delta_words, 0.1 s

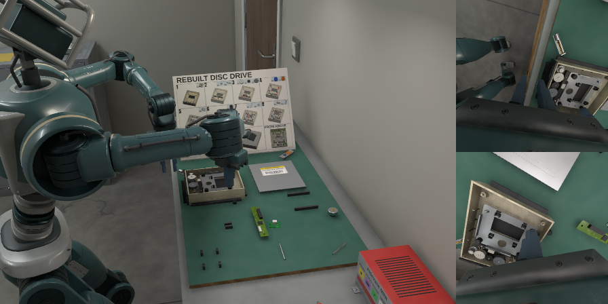R -18 703 1127, 0 100 0, 75 0 -66, 0. L -204 671 1176, 0 100 0, 99 -1 16, 22. Base. Camera 762, -2 47 88, 100 3 0

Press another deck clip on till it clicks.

R down 4 tipaway 0 open 1 L right 0 B500500500
